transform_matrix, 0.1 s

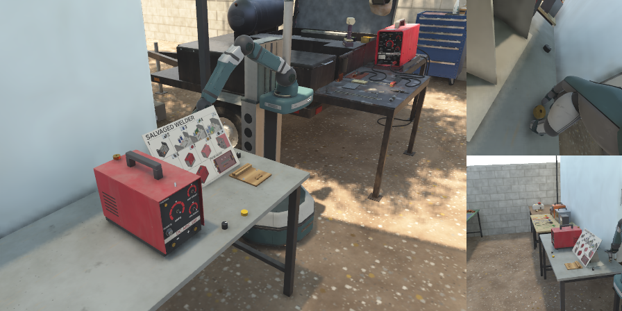R -85 -617 18, 0 0 -100, -25 -97 0, 26, tips 16 18 124, 16 75 125, 6 43 75. Base. Camera 1189 -1648 816, -61 65 -46, 74 68 -2
matrix: 0.968 -0.250 -0.001 -0.085 -0.250 -0.968 -0.001 -0.617 -0.001 0.001 -1.000 0.018; gripper: 0.026; thumb: 0.016 0.018 0.124; index: 0.016 0.075 0.125; middle: 0.006 0.043 0.075
base: 0.000 0.000 0.000

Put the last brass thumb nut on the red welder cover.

matrix: 0.968 -0.251 -0.003 -0.085 -0.251 -0.968 -0.001 -0.617 -0.002 0.002 -1.000 0.016; index: 0.015 0.076 0.125; middle: 0.006 0.044 0.074
